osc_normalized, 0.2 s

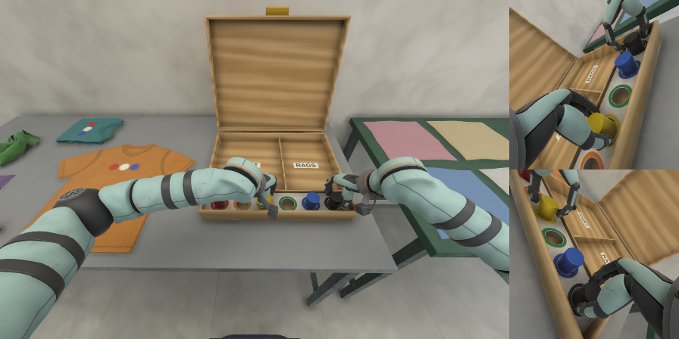R 499 -232 54, 0 0 -100, 91 42 0, 37, tips 13 13 105, 18 62 105, 4 63 105. L 500 -35 54, 2 -2 -100, -86 51 -3, 37, tips 12 -11 105, 18 -60 105, 3 -61 105. Base. Head 0 35. Camera 184 -1 506, 69 0 -73, 0 -100 0

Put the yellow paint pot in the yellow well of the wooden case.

[0.000, 0.000, 0.000, 0.000, 0.000, 0.000, -0.14, 0.000, -0.014, 0.000, 0.000, 0.023, 0.000, 0.000, 0.018, 0.000, 0.000, 0.000, 0.000, 0.000, 0.000, 0.000, -0.14, 0.000, -0.004, 0.000, 0.001, -0.029, 0.000, 0.000, -0.023, 0.000, 0.000, 0.000, 0.000, 0.000, 0.000]
